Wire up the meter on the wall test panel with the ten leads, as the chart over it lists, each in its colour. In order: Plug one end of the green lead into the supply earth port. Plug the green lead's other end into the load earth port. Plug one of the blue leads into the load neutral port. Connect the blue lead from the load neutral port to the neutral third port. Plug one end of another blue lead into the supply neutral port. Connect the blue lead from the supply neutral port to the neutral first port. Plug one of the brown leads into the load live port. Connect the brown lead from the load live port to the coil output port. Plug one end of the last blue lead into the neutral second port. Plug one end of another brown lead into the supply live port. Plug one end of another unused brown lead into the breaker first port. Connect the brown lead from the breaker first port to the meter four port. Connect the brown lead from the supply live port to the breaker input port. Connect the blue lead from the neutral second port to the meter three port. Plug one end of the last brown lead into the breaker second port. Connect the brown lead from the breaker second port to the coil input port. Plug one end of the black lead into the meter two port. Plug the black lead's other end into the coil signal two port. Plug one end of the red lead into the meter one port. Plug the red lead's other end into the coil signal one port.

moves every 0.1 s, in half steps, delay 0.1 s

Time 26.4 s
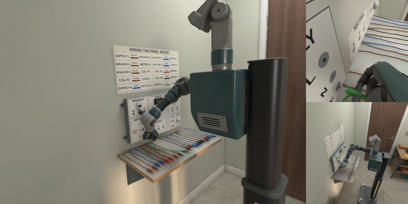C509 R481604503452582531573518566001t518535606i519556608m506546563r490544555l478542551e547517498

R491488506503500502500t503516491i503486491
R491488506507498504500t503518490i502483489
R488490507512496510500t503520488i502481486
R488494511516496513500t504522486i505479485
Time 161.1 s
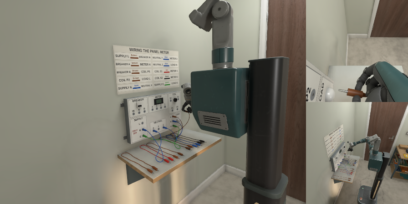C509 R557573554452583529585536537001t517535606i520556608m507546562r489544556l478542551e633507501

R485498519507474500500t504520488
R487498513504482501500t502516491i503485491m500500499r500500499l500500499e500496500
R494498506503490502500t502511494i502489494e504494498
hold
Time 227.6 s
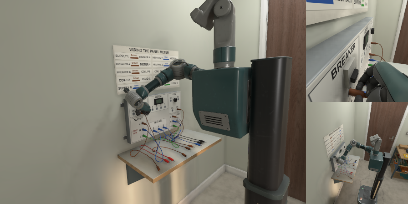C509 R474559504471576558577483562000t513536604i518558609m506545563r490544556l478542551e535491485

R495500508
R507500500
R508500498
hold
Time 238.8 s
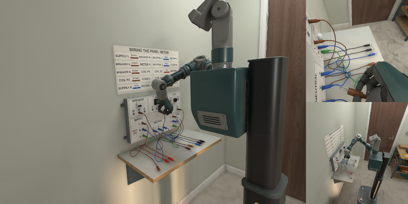C509 R510562505460583538591537516001t516535606i519556607m506546562r490543555l478542551e576484504

R476494532511456502500
R479496529511462502500t502510494i500489493
R480498523508468503500t502513493i502487491
R485498516506474502500t502512493i501487492e513500502
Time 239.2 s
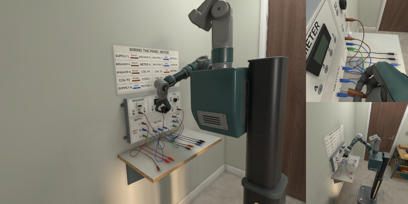C509 R504561512448580528580535548001t516535606i520556607m506546562r490543556l478542551e581485505

R490500512506482502500t502509495i498491495r500500499e512498500
hold
R498500499502498501500i502490494
hold
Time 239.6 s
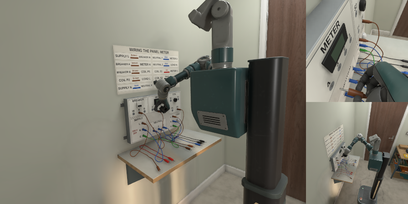C509 R502561515443579523573534560001t515535606i519556607m506546562r490543555l478542551e583485505

hold
R497500501497502498500
R493500503492504495500
R492500504493506493500
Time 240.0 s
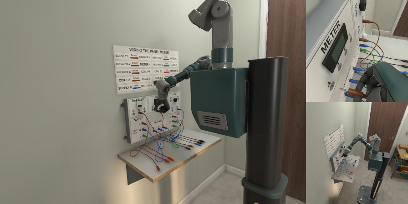C509 R502561516444579523573534559001t515535606i519556607m506546562r490543555l478542550e583485505

R492500504493506493500
R492498504493504493500
R493498503493504493500
R496500499
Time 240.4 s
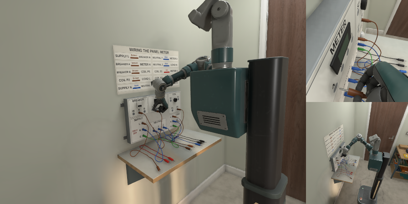C509 R500562517449584520577534554001t515535606i519556607m506546562r490543555l478542550e580485505

hold
hold
hold
R500498500
R499498502
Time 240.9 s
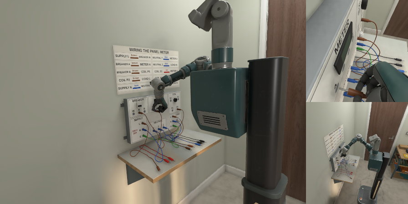C509 R500562517451585519578533553001t515535606i519556607m506546562r490543555l478542550e579486505

R496498502
R496498502
R496496502
R496494502
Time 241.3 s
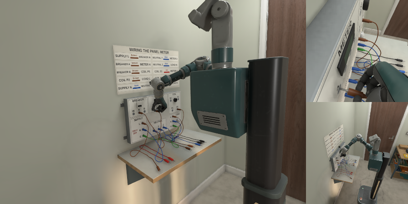C509 R499561519451585519578533553001t515535606i519556607m506546562r490543555l478542550e579486505

R495494504504502505500
R495494504511504509500
R493496507519508515500t503510495i503488493r499500500
R489496509522508517500t504513493i503486491
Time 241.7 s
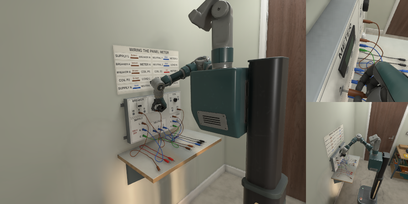C509 R498561520447581524578534553001t514535606i519557607m506546562r490543555l478542550e579486505

R486498510516506513500t504515492i504484489
R486498510t504517490i504482487
R486496510503502502500t505519488i505480485
R485496512t506523485i505478484
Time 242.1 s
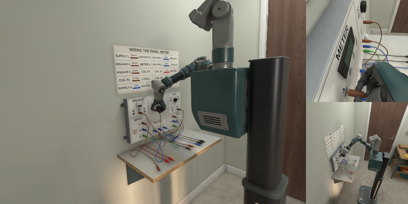C509 R497560522443575533577535553001t514535605i519557607m506546562r489543555l478542551e578486505

R483494515
R481494518t507522486
R481496518
R479496517
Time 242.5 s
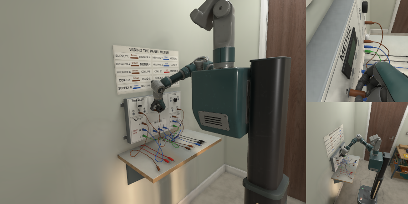C509 R495560523443575534577535553000t513536605i518557608m506546562r489543555l478542551e576487505

R481496518
R477498521
hold
R481498518
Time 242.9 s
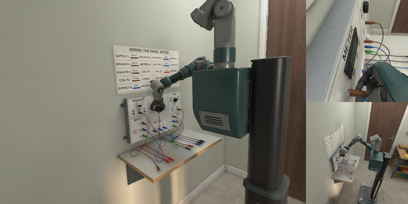C509 R495560523443575534577535553000t512537604i518558608m506546562r489543555l478542551e576487505

R492500509
R503500499e512492500
R504502498e510492499
hold
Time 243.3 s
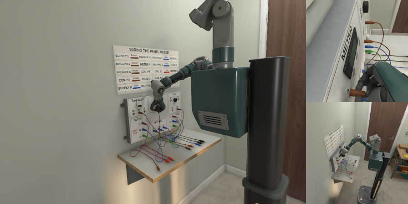C509 R495560523443575534577535553000t513536605i519557608m506546562r489543555l478542551e576486505

R500500500
hold
Rt507522486
Rt506516492i503484489m500499503r500499502l500499501
Rt505504498i501497496m500499506r500498506l501499503
Rt504494501i499507499m500498508r500499506l501498507
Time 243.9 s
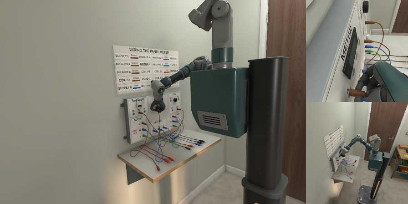C509 R495560523443575534577535553000t514536605i519557608m506545563r490543556l478541551e577486505

Rt503492501i498509500m500500506r500499508l501499505
Rt503492502i498509501m500500504r500499507
Rt501496501i499503501m500500504r501499505l500500502
Rt501500500m500500504r500500504
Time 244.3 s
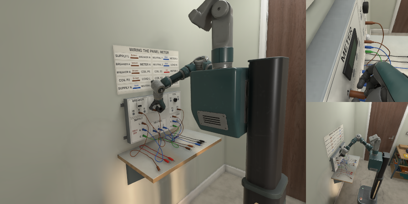C509 R496560523443575534577535553011t517528606i517566608m506544570r490540565l479540557e577486505

Rt499501500m500500505r500500503l500500502
R501504496m499501505
R503504495m499501506
R507496493
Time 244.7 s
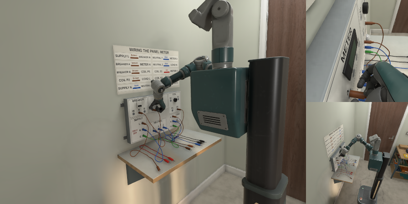C509 R496559523443575534577535553012t517528607i517566608m506543573r490540568l478540559e577485505

R511488491500502500500r500501500
R515482481498508499500r500500499
R520480473497516498500m500500499r500500498
R521486464494528498500m500500498r500500498
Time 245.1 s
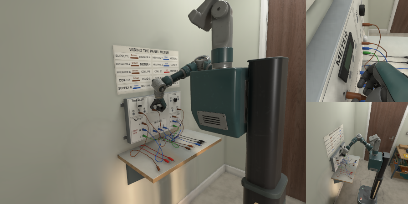C509 R498558522444575535579535551012t517528607i517566608m506544577r490540568l478540559e579484504

R522494455489540498500
R521500449488546497500m500500498
R520504444489550498500
R518508440488552500500
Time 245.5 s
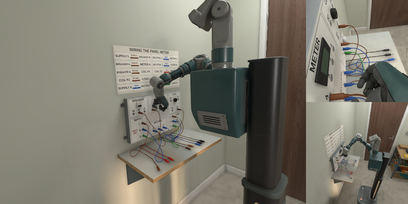C509 R504556513455578543589537525012t517528607i517566608m506544575r490540566l478540559e575483503

R516508439487552501500e468504494
R513512437489552502500e471504493
R508514436491554503500
R506516437489554505500
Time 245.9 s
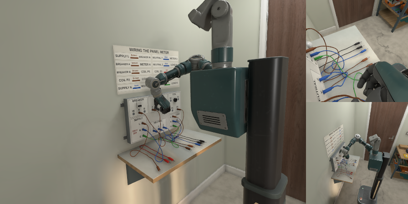C509 R508558501473581551591539486012t517528607i517566608m506544574r490540566l478540559e568483501

R503518437489554505500
R500520435492552504500
R497522436495552504500
R493526438495554504500
